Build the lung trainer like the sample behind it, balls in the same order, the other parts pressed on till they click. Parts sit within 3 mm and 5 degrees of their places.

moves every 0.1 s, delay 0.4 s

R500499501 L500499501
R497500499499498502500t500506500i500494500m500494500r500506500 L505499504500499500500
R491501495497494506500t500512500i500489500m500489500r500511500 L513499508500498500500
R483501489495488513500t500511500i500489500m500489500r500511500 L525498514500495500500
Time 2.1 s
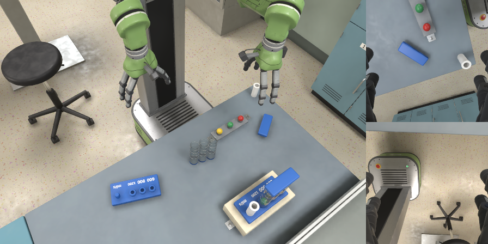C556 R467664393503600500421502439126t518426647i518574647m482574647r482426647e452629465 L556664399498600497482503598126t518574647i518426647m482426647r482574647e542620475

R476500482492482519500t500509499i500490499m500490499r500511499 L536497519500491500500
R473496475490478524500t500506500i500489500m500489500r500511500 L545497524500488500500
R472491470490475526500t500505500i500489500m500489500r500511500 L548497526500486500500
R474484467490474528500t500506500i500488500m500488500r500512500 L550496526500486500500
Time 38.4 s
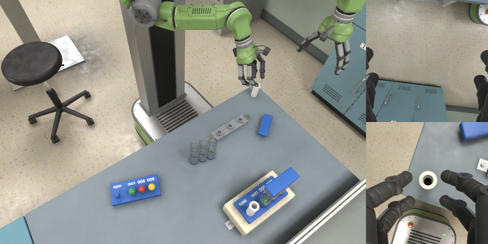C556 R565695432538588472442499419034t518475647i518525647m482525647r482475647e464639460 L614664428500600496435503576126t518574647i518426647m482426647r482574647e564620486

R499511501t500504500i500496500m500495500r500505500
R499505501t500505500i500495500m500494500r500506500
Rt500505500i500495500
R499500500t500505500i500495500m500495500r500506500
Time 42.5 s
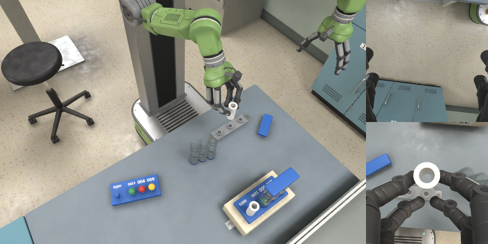C556 R529669376531588463423500436020t518483647i518518647m482511645r482489645e459635455 L614664428500600496435503576126t518574647i518426647m482426647r482574647e564620486

R462505462499505500500t500503499i500496499m500501500r500499500
R459506466499505500500i500497499m500502501r500498501
R455507471499504500500
R452507476499504501500t500502499m500502501r500498501
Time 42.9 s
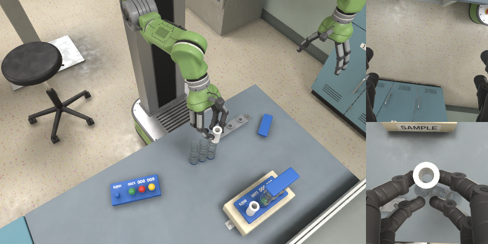C556 R516671357529588462420500441019t518483647i518518647m482510645r482490645e461634448 L614664428500600496435503576126t518574647i518426647m482426647r482574647e564620486

R450507481500505501500i500497499
R448507484500505500500
R448507486499505500500m500501500r500499500
R448507487499505501500t500503499i500496499m500500499r500500499
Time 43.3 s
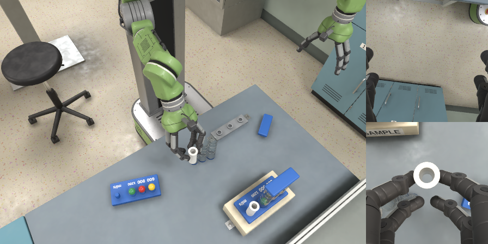C556 R498674343526588460416500445020t518483647i518518647m482512646r482488646e460634441 L614664428500600496435503576126t518574647i518426647m482426647r482574647e564620486

R448508488500504501500t500504499i500495499m500499499r500501499
R448509487500504500500t500505499i500493498m500497499r500503499
R449512487499505500500t500507498i500490497m500494498r500506498
R451516488499505501500
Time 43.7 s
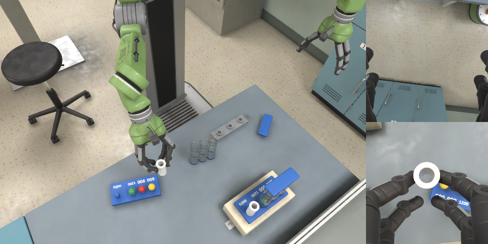C556 R476678335523588458413500451020t518482647i518518647m482513646r482487646e455634438 L614664428500600496435503576126t518574647i518426647m482426647r482574647e564620486

R458523490500504501500t500505498i500492497m500498499r500502499
R468530493500503501500t500504499i500494498m500502501r500498501
R481530497t500503499i500495499m500503502r500496502
R493524499i500496499m500504502
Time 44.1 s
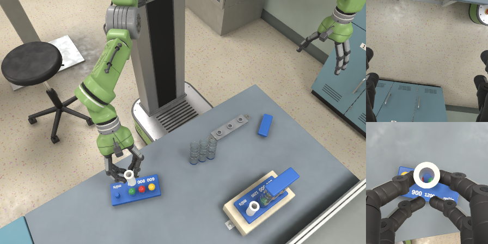C556 R452684329521588456409500458019t518483647i518517647m482508644r482492644e449634433 L614664428500600496435503576126t518574647i518426647m482426647r482574647e564620486

R500513501t500503499i500497499r500497501
R501504502m500503500
Rt500502499i500497499m500502500r500498500
hold
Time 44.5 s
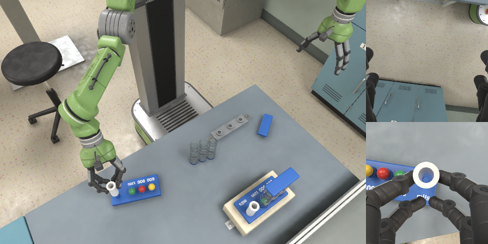C556 R443695326519588456408500460019t518483647i518518647m482510645r482490645e446634430 L614664428500600496435503576126t518574647i518426647m482426647r482574647e564620486

Ri500497499
hold
Rt500505498i500494498m500497499r500503499
R501499501t500506498i500492497m500495498r500505498
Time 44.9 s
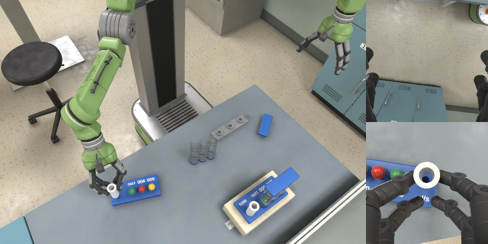C556 R443697326519588456408499460020t518482647i518518647m482513646r482487646e446635430 L614664428500600496435503576126t518574647i518426647m482426647r482574647e564620486

Rt500506498i500491497m500495498r500505498
R501499502m500496499r500504499
Rm500499500r500501500
Ri500493498
Rt500504499i500495499m500503501r500497501
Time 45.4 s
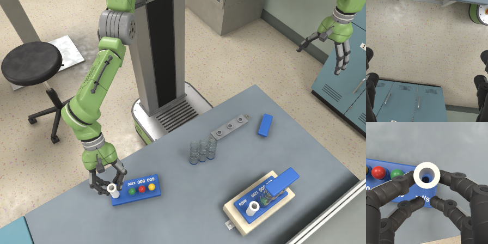C556 R443697326519588456408499460019t518483647i518518647m482510645r482490645e446635430 L614664428500600496435503576126t518574647i518426647m482426647r482574647e564620486

R501500502t500503499i500496499m500504501r500496501
R501503503t500502499i500496499
R501507502i500496499m500503501r500497501
R500509502t500502500i500498500m500501501r500499501
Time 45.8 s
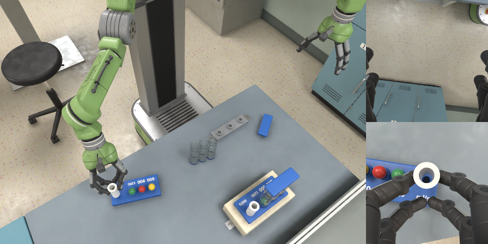C556 R443697327519588456408499460019t518483647i518518647m482508644r482492644e446635430 L614664428500600496435503576126t518574647i518426647m482426647r482574647e564620486

R500505501t500501500i500499500m500499500r500501500
Rt500499500i500501500m500499499r500501499
Ri500501500m500500499r500500499
Rt500498500i500502500m500502500r500498500
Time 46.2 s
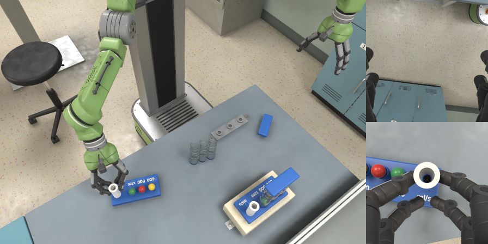C556 R444699327519588456408499460020t518482647i518518647m482512645r482488645e446635430 L614664428500600496435503576126t518574647i518426647m482426647r482574647e564620486

R500500501t500497500i500503500m500503500r500497500
Rt500495500i500506500m500509501r500491501
Ri500503500m500509501r500491501
Rm500508501r500492501
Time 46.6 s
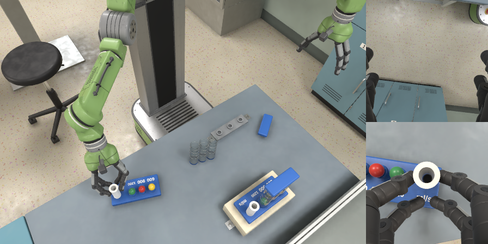C556 R444700327519588456408499460022t518481647i518519647m482511645r482489645e446635430 L614664428500600496435503576126t518574647i518426647m482426647r482574647e564620486

Ri500500499m500505501r500495501
R500497501t500499500i500501500m500505501r500496501
R500491501i500502500r500497501
R500483501t500499500
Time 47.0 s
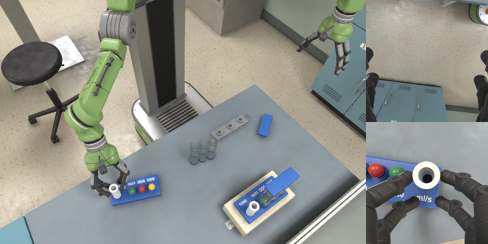C556 R444701327519588456408499460031t518477647i518524647m482519646r482481646e446635430 L614664428500600496435503576126t518574647i518426647m482426647r482574647e564620486

R500476501
R500475501t500505500i500495500m500496500r500504500
R500484501t500510500i500489500m500490500r500510500
R500493501t500512500i500488500m500488500r500512500
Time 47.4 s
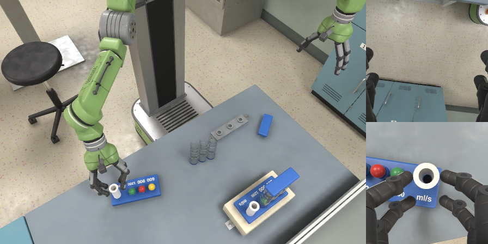C556 R443697327519588456408499460034t518476647i518525647m482525647r482476647e446635431 L614664428500600496435503576126t518574647i518426647m482426647r482574647e564620486

Rt500504499i500494498m500494498r500506498
Rt500501500i500498500m500499500r500502500
Rt500501500i500498500m500499500r500501500
Rt500506499i500493499m500494499r500506499
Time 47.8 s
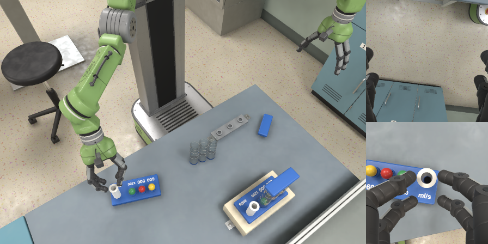C556 R444691327519588456408499460021t518482647i518519647m482519647r482481647e446634431 L614664428500600496435503576126t518574647i518426647m482426647r482574647e564620486

Rt500509497i500488496m500488496r500512496
Rt500503500i500497500m500496500r500503500
Rt500501500i500499500m500499500r500501500
Rt500503499i500496498m500496499r500504499
